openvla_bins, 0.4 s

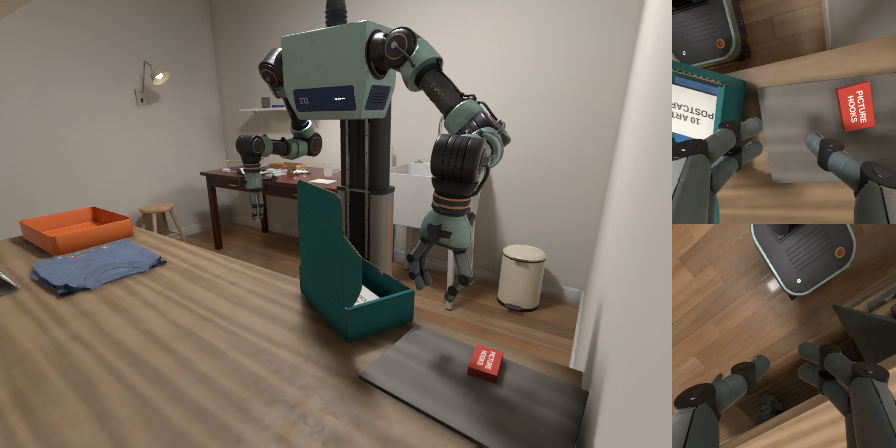R -281 -37 1268, 2 96 30, 39 26 -88, 26, tips 0 -22 145, 12 21 147, -12 21 147. L 182 113 653, -4 92 38, 63 32 -71, 38, tips 0 28 145, 12 -27 146, -12 -27 146. Base. Camera 1230, -2 -96 -29

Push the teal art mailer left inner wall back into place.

128 128 128 128 128 128 52 128 128 128 128 128 128 128 128 128 73 129 159 135 156 144 68 128 134 130 128 124 130 128 124 130 128 128 128
